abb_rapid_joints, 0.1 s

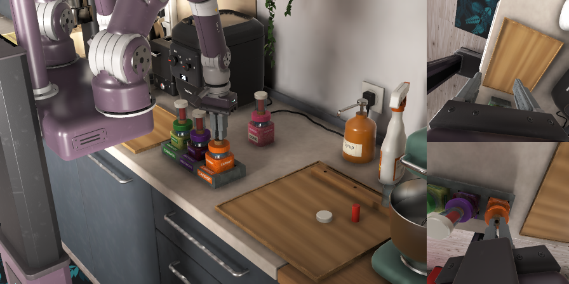R joints -23 40 35 88 0 16 0, 411 -41 140, 1 0 -100, 39 -92 0, 10. L joints 36 28 38 102 0 13 -116, 325 381 179, -1 -1 -100, 99 16 -1, 69. Torso joints 964. Base. Camera -495 -1311 914, 51 73 -46, 81 -59 -5
T_ROB_R: MoveAbsJ [-22.8,40.3,35.2,87.9,0.2,15.9,-0.3], vmax, fine, tool0;
T_ROB_R: g_MoveTo 10.2;
T_ROB_L: MoveAbsJ [36.0,28.2,37.6,101.7,-0.2,13.2,-116.5], vmax, fine, tool0;
T_ROB_L: g_MoveTo 69.1;
Set_torso [963.7];
Set_base [0.0,0.0,0.0];

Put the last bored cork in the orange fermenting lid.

T_ROB_R: MoveAbsJ [-17.6,38.1,35.5,89.4,0.6,14.8,-1.0], vmax, fine, tool0;
T_ROB_L: MoveAbsJ [35.9,28.1,37.7,101.8,-0.3,13.0,-116.4], vmax, fine, tool0;
Set_base [0.1,0.0,0.0];
